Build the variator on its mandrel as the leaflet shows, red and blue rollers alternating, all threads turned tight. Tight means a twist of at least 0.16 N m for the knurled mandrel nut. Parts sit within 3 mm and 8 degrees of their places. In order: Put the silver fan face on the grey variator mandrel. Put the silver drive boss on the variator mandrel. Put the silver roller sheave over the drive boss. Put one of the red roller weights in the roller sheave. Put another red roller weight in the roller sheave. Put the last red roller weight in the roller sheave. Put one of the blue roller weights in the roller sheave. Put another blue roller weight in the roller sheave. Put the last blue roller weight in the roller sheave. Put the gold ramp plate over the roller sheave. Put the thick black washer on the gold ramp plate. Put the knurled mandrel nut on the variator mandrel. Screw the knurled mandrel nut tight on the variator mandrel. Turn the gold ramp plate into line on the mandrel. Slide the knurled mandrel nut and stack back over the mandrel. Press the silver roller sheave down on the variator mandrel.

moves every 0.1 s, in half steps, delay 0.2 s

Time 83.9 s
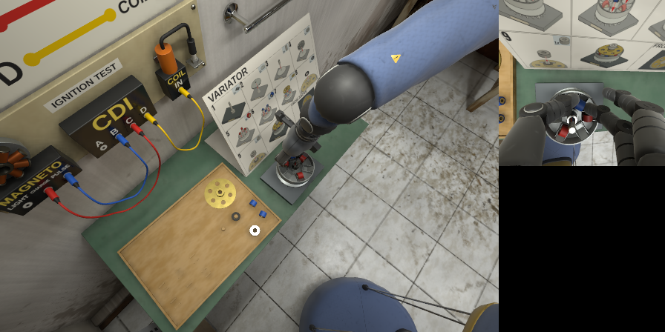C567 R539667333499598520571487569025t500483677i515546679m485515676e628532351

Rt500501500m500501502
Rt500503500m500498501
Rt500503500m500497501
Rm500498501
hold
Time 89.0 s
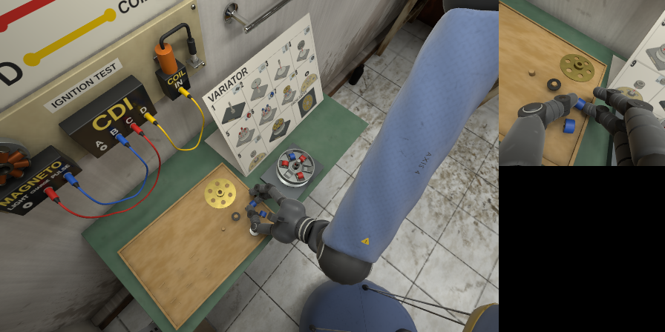C567 R512679296439563549539470587016t500482677i515529679m485513676e578542325

Rt500510497i500507500
Rt500511496i500508500
Rt500512496i500508500
hold
hold
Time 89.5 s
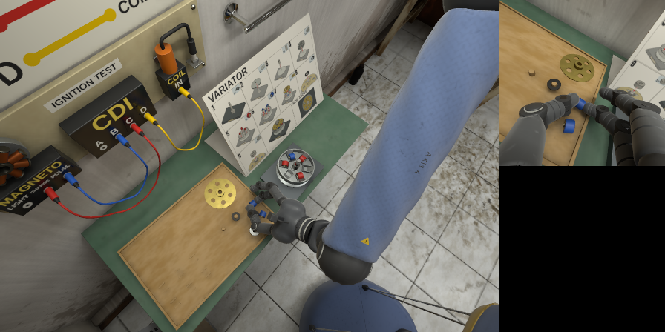C567 R512679296439563549539470587021t500484677i515541679m485513676e578542325

R502478498
R502460498498506500500e512466493
R500452496492524496500e492452468
R498454494486544495500e472434435
R498454496482554495500e473420421
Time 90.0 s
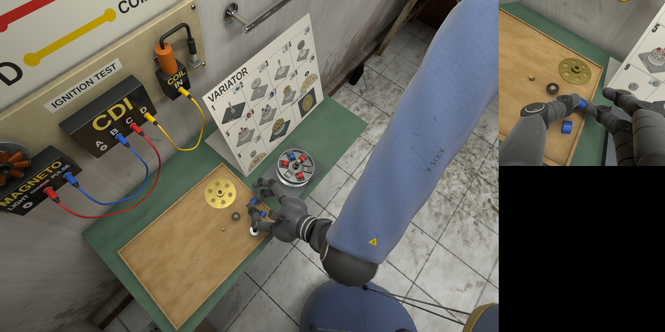C567 R512674296441564550543472586022t500486676i515545679m485515677e579538324

R504458502480558493500e485412417
R515462513480558493500e505434454
R521466521480558493500e520468495
R523470525480558493500e525484517
R523470525480558493500e522468497
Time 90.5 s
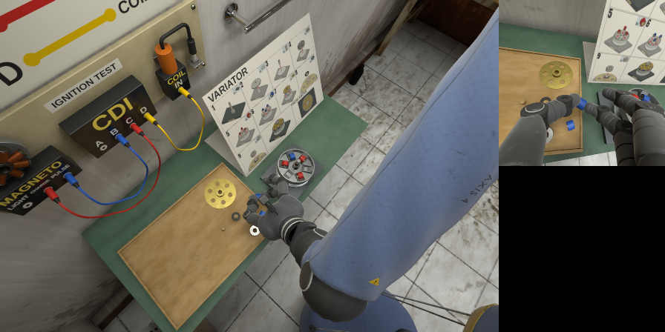C567 R514664298472575559578482559022t500486676i515546679m485515677e575519306

R521470523480558493500e522468499
R521468521480558493500e527490522
R523470525480558493500e530508540
R526472529480556493500e530496528
R528474528480556493500e529486518
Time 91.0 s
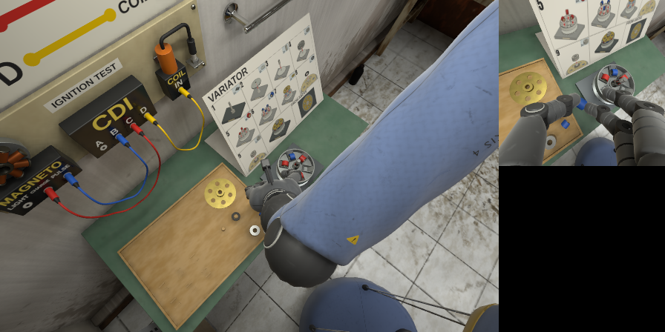C567 R522657305506587549598485514022t500486676i515546679m485515677e582512309

R532476530480554495500e534498532
R542492540486540497500e541514550
R553510547492526496500e543522556
R544516538496512498500e532520542
R527510520e517512523
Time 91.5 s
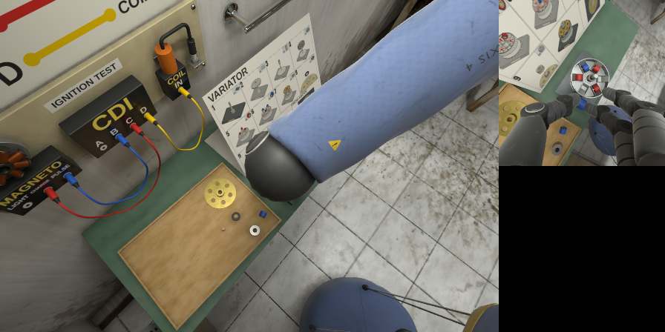C567 R532653314527592527594480474022t500486676i515546679m485515677e592511318

R510502505e504506508
hold
hold
hold
hold
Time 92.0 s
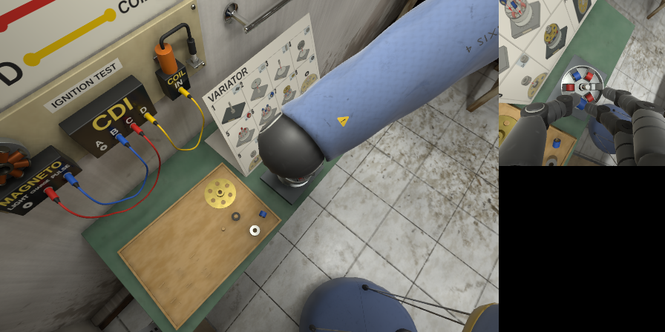C567 R537656318529593525593479471022t500486676i515546679m485515677e598513324

R502498498
hold
R502498498
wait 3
R500512498
R500528498500502500500
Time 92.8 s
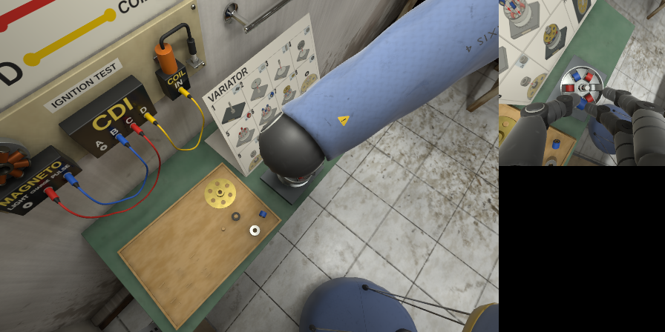C567 R537656318529593525593479471022t500486676i515546679m485515677e598513324

R500538498
R500538498
R500530498
R502518498
R502506498
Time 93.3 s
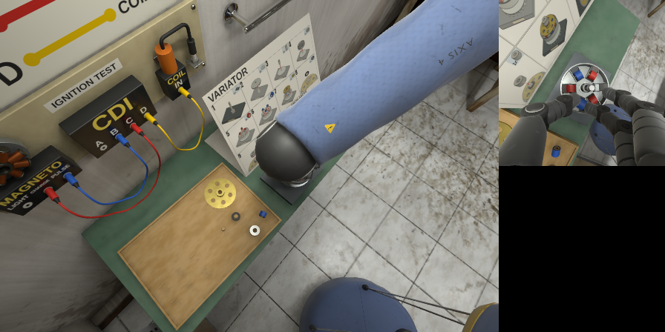C567 R537663319529593524593479470022t500486676i515546679m485515677e595518326

hold
hold
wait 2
R498496496
hold
hold
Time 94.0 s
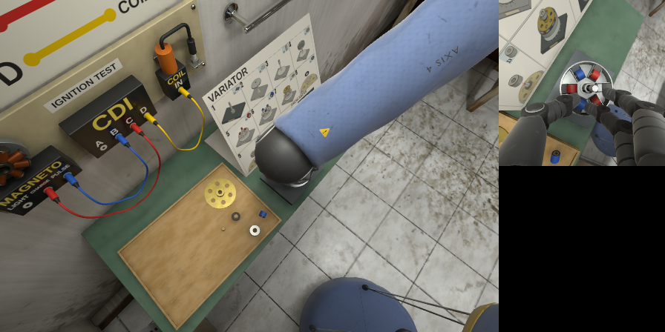C567 R537666319529593524593479470022t500486676i515546679m485515677e594520326

hold
Rt500493500i500501499m500505500
Rt500495499m500504499
Rt500495498m500504499
Rt500497499m500504500
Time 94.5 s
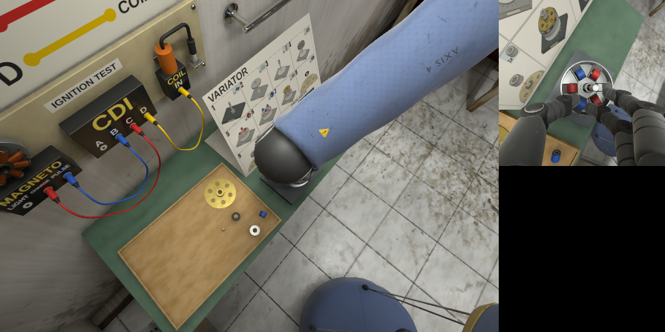C567 R537666319529593524593479470025t500484676i515546679m485516677e594520326

Rt500500501m500501502
Rm500499502
Rt500502501
R500498498
hold
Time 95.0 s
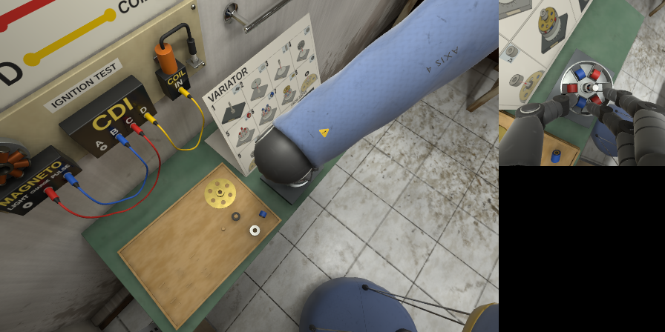C567 R537666319529593524593479470030t500481676i515546678m485519678e594520326

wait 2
R502490498502490500500t500496500i500491499m500502500
R502482494506478502500i500488499
R499480484508466504500i500488500e497468476
R497486474510454503500i500488500
R494494462514446505500i500489500
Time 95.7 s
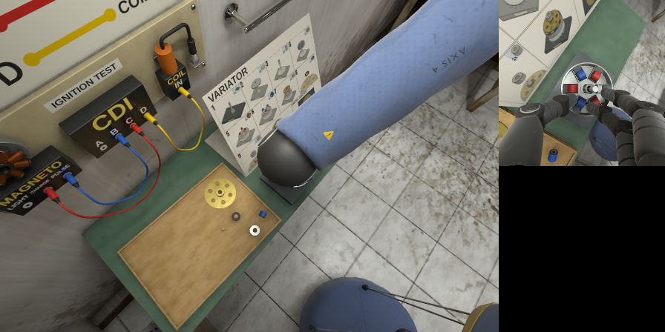C567 R537665319526592528595480477028t500479676i515540678m485520678e594518325

R491502454514444505500t500501500i500499500m500499500
R489506453512444505500t500506498i500498499m500496499
R489506455512442505500t500510496i500497498m500492497
R491506454512444505500t500498500i500496500m500501500e490518507
R491506452514444507500t500495502i500495501e491528515
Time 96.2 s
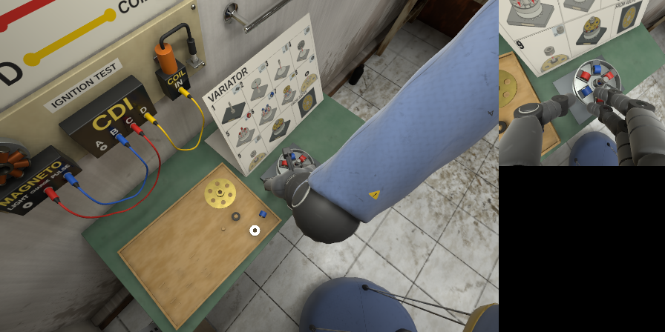C567 R534664310504589546596484523023t500480676i515531678m485519678e590511316

R491508456512442507500t500498501i500499500m500501501e494518506
R491508454512442505500t500507498i500497499m500495499
R491506454514442505500t500498501i500495500m500502501
R491508454514442507500i500497501e507552548
R492508458512444507500t500494502i500497501e522564569
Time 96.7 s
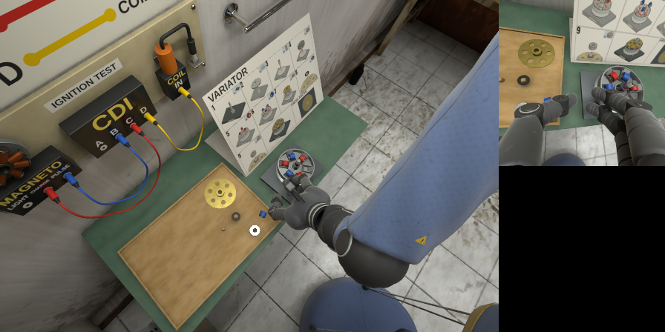C567 R531666298473582550572483567017t500482675i515526677m485517677e588513315

R492508462510446505500i500498500e530554564
R492504466510454505500i500498500e538558570
R492502470508462506500e547576579
R495502478506474504500e542564568
R497500488504484502500e533538544
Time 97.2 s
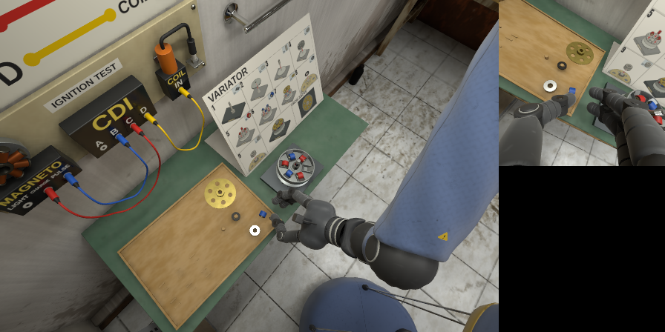C567 R527668287446575539532475591020t500478677i515521678m485520678e591525327

Re522522527
hold
hold
hold
hold
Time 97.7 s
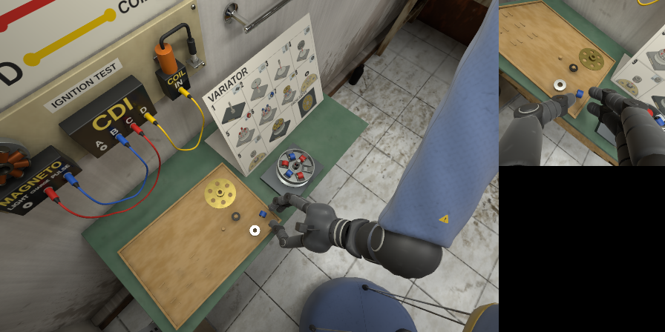C567 R526669284440573534520473594020t500478677i515521678m485520678e596533335

hold
R500498496500498500500
R502500494
R502500496
hold
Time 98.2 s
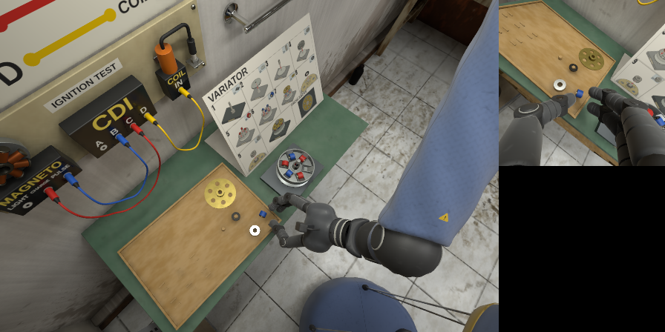C567 R526669285440573533519473594020t500478677i515521678m485520678e597534336

hold
hold
R486506503500502500500e498508502
R471518510500504500500
R463532512500506500500
R465540512
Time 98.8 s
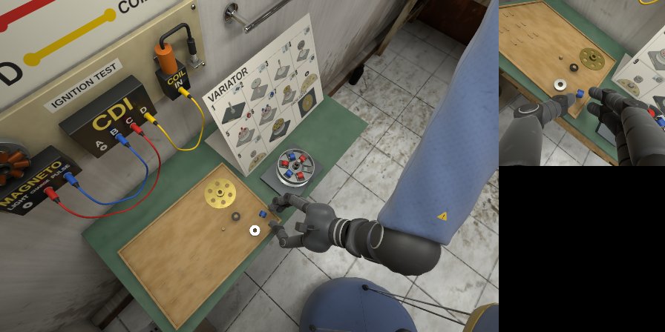C567 R525670285440573533520473594020t500478677i515521678m485520678e596534336

R476534507
R488522503
R498508498
hold
hold
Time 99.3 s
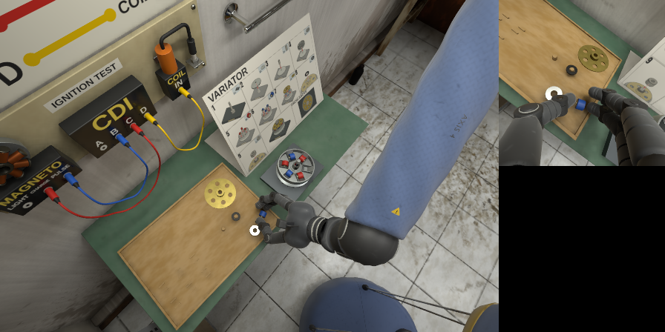C567 R518679288441573535522473594020t500478677i515521678m485520678e593543337

hold
Rt500506500i500505500m500494500
Ri500508501m500490496
Ri500508501m500490496
Ri500508501m500490496
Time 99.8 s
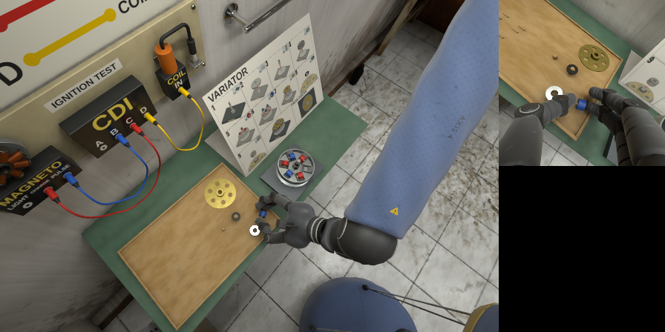C567 R518679288441573535522473594017t500481677i515523678m485518678e593544338

Rt500503500i500508501m500490496
Rt500505499i500508501
Rt500507498i500508500
Rt500509497i500507500
Rt500510496i500507500
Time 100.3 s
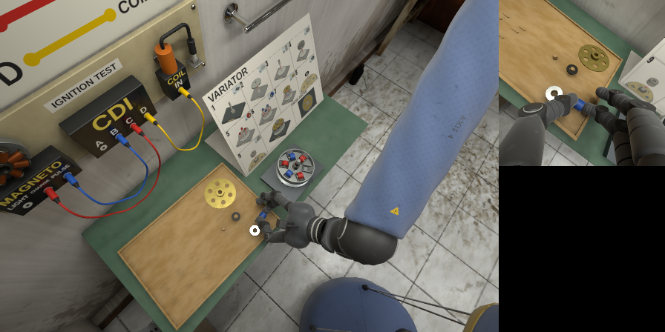C567 R518679288441573535522473594019t500482678i515535680m485512676e593543338

Rt500511495i500507500
hold
hold
R500478498
R502456500500500498500
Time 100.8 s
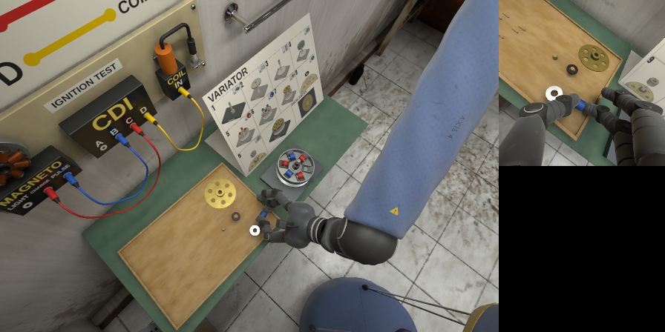C567 R518679288441573535522473594021t500485676i515544680m485514676e593544338

R508430508499490490500e573446524
R519412519497482480500e621434543
R534406536497478476500
R547418547497476474500
R560434561494474472500
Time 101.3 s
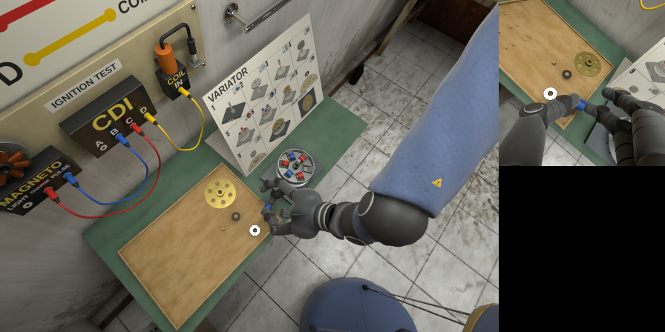C567 R521664291445579529512473595022t500485676i515545679m485514676e606532341

R570448572494474470500e665488547
R577472578495476474500e648504538
R577494578497480478500e628522535
R566512568497488486500e602532528
R553518555500494492500
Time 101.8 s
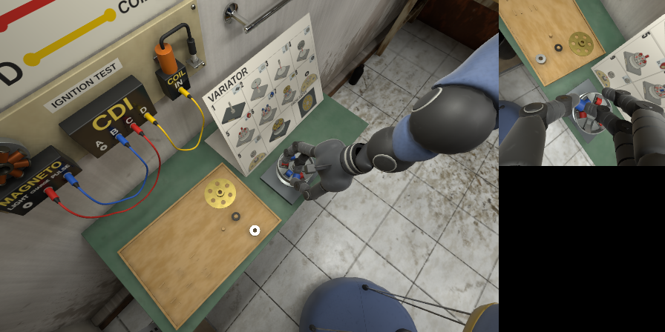C567 R539651309460591515484477596022t500485676i515545679m485514676e647525353

R536516536
R525510521e539538518
R512504507e523532515
hold
hold
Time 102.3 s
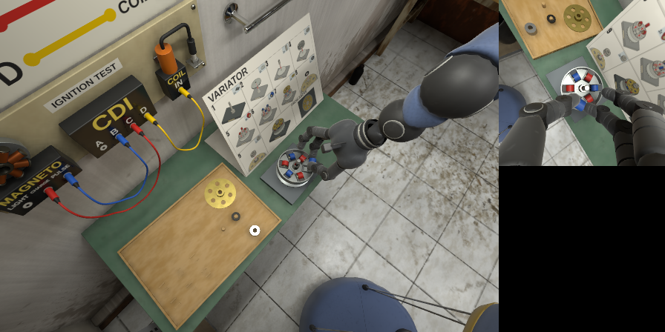C567 R551656320464593512479479595022t500485676i515545679m485514676e666533359

hold
hold
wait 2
R500512496
R500528496
R498538496
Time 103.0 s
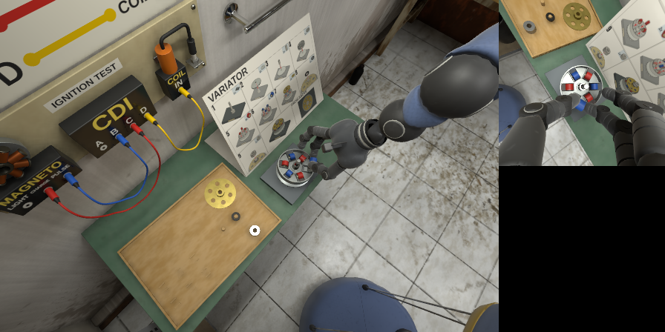C567 R551656321465593513479479595022t500485676i515545679m485514676e667535359

R500538494
R500532494
R500518496e498514504
R500506498e504506502
hold
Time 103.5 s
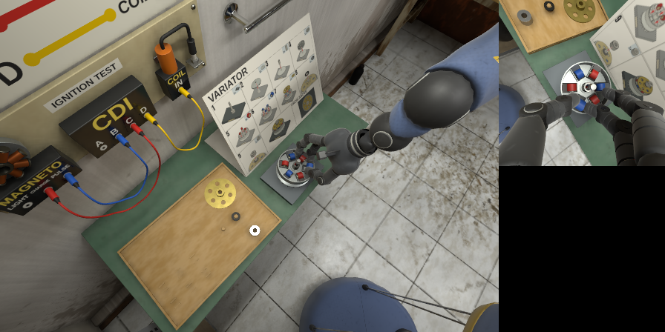C567 R550665320465593513479479595022t500485676i515545679m485514676e663540361

hold
Rt500497500i500502499m500505500
Rt500495500m500504499
Rt500494500m500504499
Rm500504499
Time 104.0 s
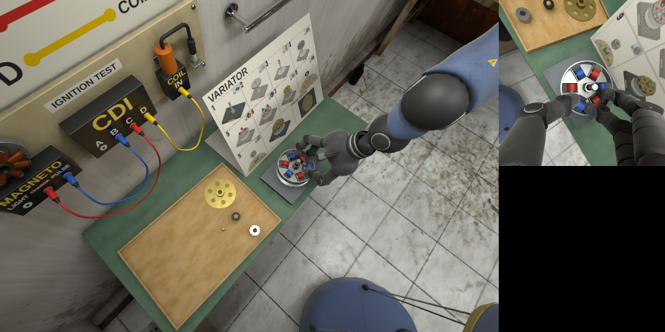C567 R550667320464593513479479595023t500485676i515545679m485515676e663540361

Rt500500501m500501501
Rt500502500m500497501
Rt500503501
Rt500502500m500497501
Rm500499501
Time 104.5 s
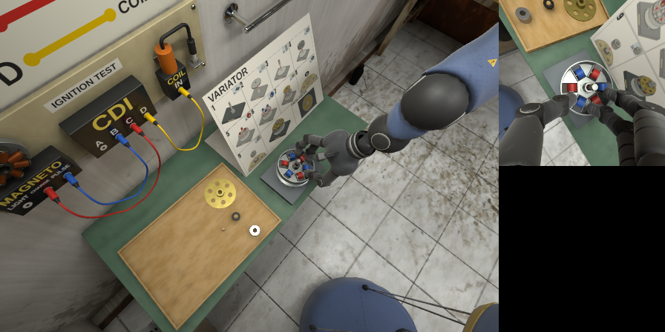C567 R550667320465593513479479595030t500481676i515547679m485519676e663540361

Rm500500502
hold
Rt500499500
R500494496
R500478496
R500458498
R502438498
